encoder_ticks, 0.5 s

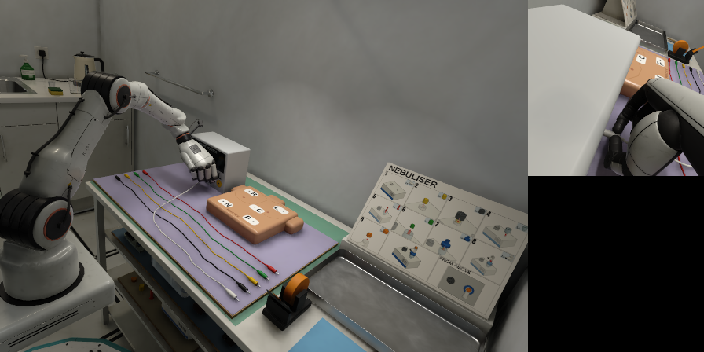R joints -28 39 77 -67 90 115, 711 167 846, 29 -1 -96, -5 -100 0, 0, tips 24 53 155, 26 78 157, 10 64 89, -14 61 79, -31 59 72. Torso joints 400. Base. Camera -98 -721 1424, 74 54 -39, 64 -75 16
1727,2495,2927,1281,3077,3357,0,24,53,155,26,78,157,10,64,89,-14,61,79,-31,59,72,400,0,0,2048

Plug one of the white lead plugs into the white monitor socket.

1732,2511,2900,1278,3083,3345,0,28,76,141,31,56,141,9,64,89,-15,61,79,-31,59,72,400,0,0,2048
